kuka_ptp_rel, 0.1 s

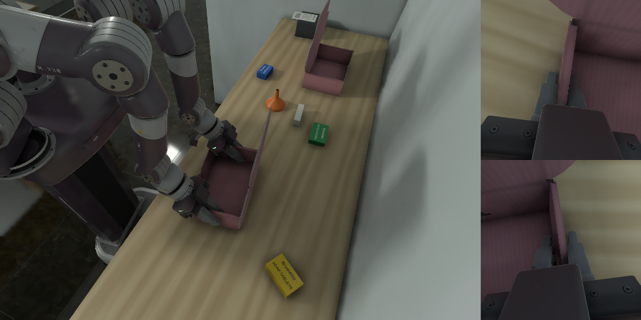R joints -21 38 56 97 21 -50 1, 421 -113 41, 64 -4 -77, 0 -100 6, 21. L joints -20 23 83 72 25 -37 -7, 429 116 28, 62 5 -78, 0 -100 -7, 15. Torso joints 760. Base. Camera 560 -401 714, -15 58 -80, 97 26 0

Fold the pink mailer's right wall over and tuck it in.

R: PTP_REL {A1 -0.22, A2 0.26, A3 -0.06, A4 -0.21, A5 0.30, A6 0.08, A7 -0.30}
R: GRIP(10.9)
L: PTP_REL {A1 0.06, A2 -0.04, A3 0.04, A4 0.02, A5 -0.10, A6 -0.02, A7 0.05}
L: GRIP(9.2)
